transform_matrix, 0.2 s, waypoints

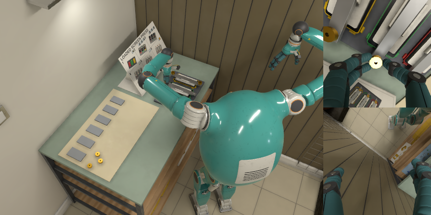R 267 -350 1153, 0 0 -100, 0 100 0, 126, tips 0 -75 146, 12 74 147, -12 74 147. L 560 226 860, 0 -1 -100, -98 19 0, 20, tips 0 19 145, 12 -18 146, -12 -18 147. Base. Camera -711 571 2262, 60 -15 -79, -23 -97 0
right matrix: -1.000 0.000 0.000 0.267 0.000 1.000 -0.001 -0.350 0.000 -0.001 -1.000 1.153; gripper: 0.126; thumb: 0.000 -0.075 0.146; index: 0.012 0.074 0.147; middle: -0.012 0.074 0.147
left matrix: -0.189 -0.982 0.003 0.560 -0.982 0.189 -0.010 0.226 0.009 -0.005 -1.000 0.860; gripper: 0.020; thumb: 0.000 0.019 0.145; index: 0.012 -0.018 0.146; middle: -0.012 -0.018 0.147
base: 0.000 0.000 0.000

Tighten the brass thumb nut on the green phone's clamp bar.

left matrix: 0.252 -0.968 0.007 0.560 -0.968 -0.252 -0.007 0.225 0.009 -0.005 -1.000 0.860; gripper: 0.026; thumb: 0.000 0.022 0.145; index: 0.012 -0.021 0.146; middle: -0.012 -0.021 0.147
